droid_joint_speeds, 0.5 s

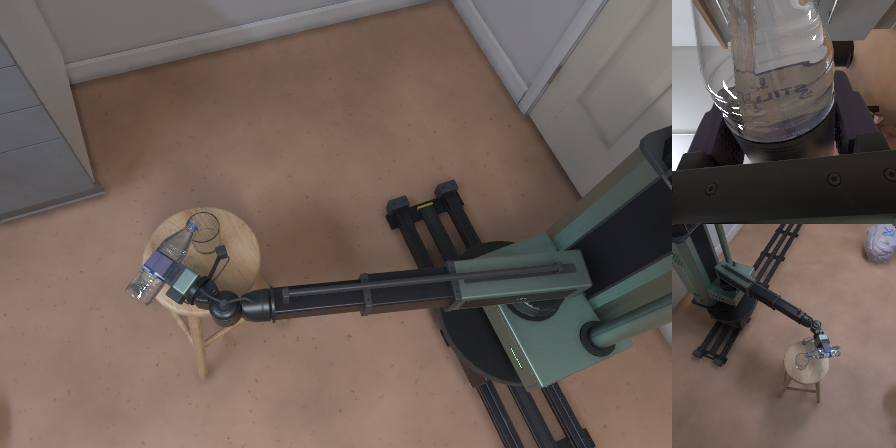R joints 15 179 179 -89 -41 -11, 886 -345 574, 56 -83 -1, -15 -9 -98, 61. Torso joints 106. Camera 786 153 1730, -24 -35 -90, -92 38 10

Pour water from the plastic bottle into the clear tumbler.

[0.00, 0.001, 0.001, 0.00, 0.00, 0.14, 0.42, 0.000]
